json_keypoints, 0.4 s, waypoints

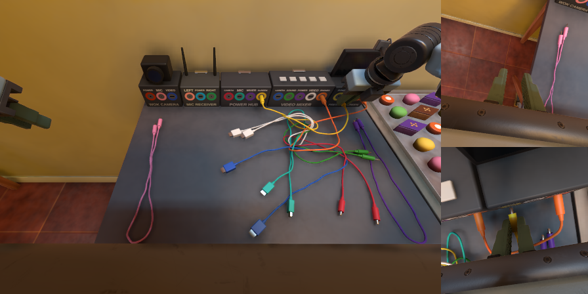R 627 -384 57, 35 0 -94, 0 -100 0, 11. L 418 348 186, 35 0 -94, 1 -100 0, 25. Base. Head 0 55. Camera 193 0 430, 57 0 -82, 0 -100 0
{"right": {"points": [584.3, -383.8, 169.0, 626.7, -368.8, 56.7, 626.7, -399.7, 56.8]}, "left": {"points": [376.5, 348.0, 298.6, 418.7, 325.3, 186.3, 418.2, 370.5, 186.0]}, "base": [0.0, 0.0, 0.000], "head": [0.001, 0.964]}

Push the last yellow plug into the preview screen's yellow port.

{"right": {"points": [595.4, -385.3, 168.5, 637.9, -374.6, 56.3, 637.8, -394.8, 56.2]}, "left": {"points": [376.5, 348.1, 298.5, 418.7, 325.3, 186.2, 418.3, 370.6, 186.0]}, "base": [-0.1, 0.0, 0.000], "head": [0.001, 0.963]}
